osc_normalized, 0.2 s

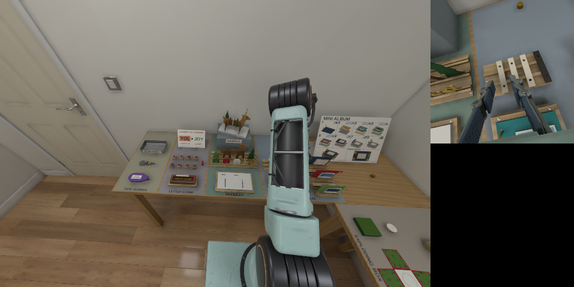R 556 -202 66, 55 1 -84, 0 -100 0, 36. Base. Camera 1 138 779, 71 3 -71, 5 -100 0

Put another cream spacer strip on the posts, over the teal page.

[0.025, 0.009, -0.010, 0.001, -0.117, -0.002, 0.48, 0.000, 0.000, 0.000]
